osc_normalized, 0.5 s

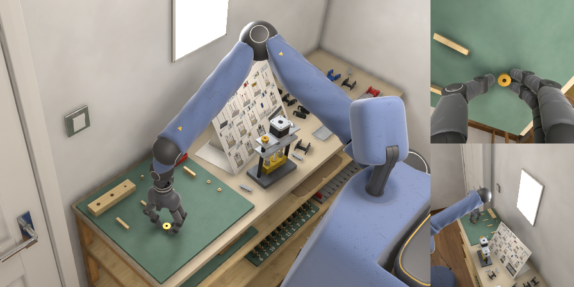R 630 145 885, -3 -2 -100, -90 -43 4, 30, tips 0 -27 176, 15 26 178, -15 26 178. Base. Camera -219 916 2334, 47 -56 -68, -73 -69 6

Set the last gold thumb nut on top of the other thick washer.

[0.000, 0.000, 0.000, 0.000, 0.000, 0.000, 0.70, 0.000, 0.022, -0.004, 0.000, -0.024, 0.000, 0.000, -0.025, 0.001, 0.000, 0.000, 0.000]
